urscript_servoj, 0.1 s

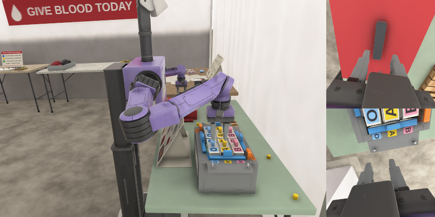R joints 154 96 35 133 -45 -123 -7, 360 -346 305, 1 2 -100, 100 -1 1, 36. L joints 124 131 61 99 -75 -112 97, 221 658 159, 0 0 -100, 100 -4 0, 46. Torso joints 780. Base. Camera 215 -1118 724, -8 93 -36, 100 7 -5
servoj([2.6955, 1.6790, 0.6039, 2.3127, -0.7818, -2.1540, -0.1194]) # right
rq_move(158) # right
servoj([2.1705, 2.2916, 1.0696, 1.7237, -1.3095, -1.9588, 1.7003]) # left
rq_move(131) # left
set_torso([0.780])
set_base([0.000, 0.000, 0.0000])

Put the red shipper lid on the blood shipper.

servoj([2.6045, 1.8217, 0.7764, 2.2056, -0.7105, -2.3923, -0.1804]) # right
servoj([2.1961, 2.2979, 1.0348, 1.6588, -1.3567, -1.9053, 1.6611]) # left
set_base([0.000, 0.000, -0.0003])
